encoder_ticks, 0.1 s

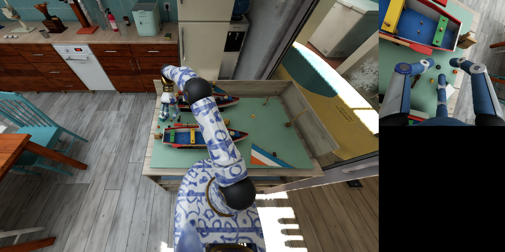R joints -23 56 4 59 13 93 -56, 475 273 985, -54 5 -84, 15 99 -4, 36, tips 0 -26 146, 22 13 147, -22 13 147. Torso joints 582. Base. Head 0 57. Camera 10 151 1593, 55 0 -84, 0 -100 0
1782,2687,2097,2717,2194,3112,1408,36,0,-26,146,22,13,147,-22,13,147,582,0,0,2048,2046,2695

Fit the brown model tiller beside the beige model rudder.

1758,2671,2024,2742,2227,3073,1643,36,0,-26,146,22,13,147,-23,13,147,582,0,0,2048,2046,2695
